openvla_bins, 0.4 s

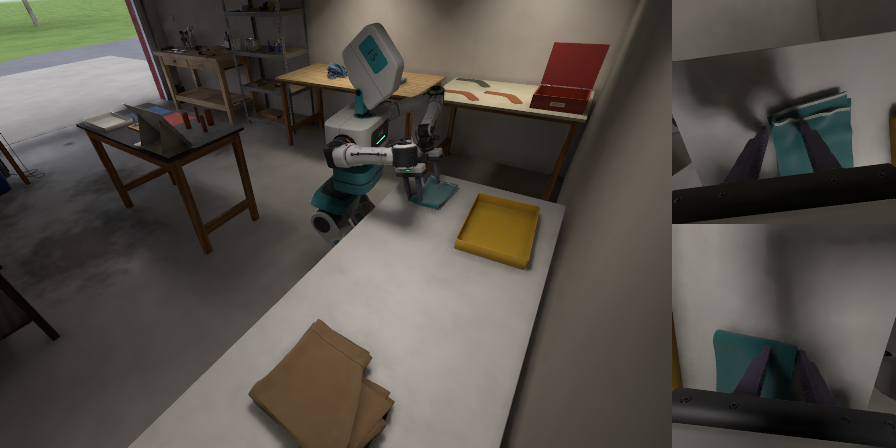R 370 -120 1525, 26 85 46, -75 -12 65, 43. L 479 -215 1638, 26 85 47, 75 13 -65, 53. Base. Camera 872, -5 -79 -61

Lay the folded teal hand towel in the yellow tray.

131 129 126 122 133 122 78 131 129 126 123 133 123 81 128 128 128
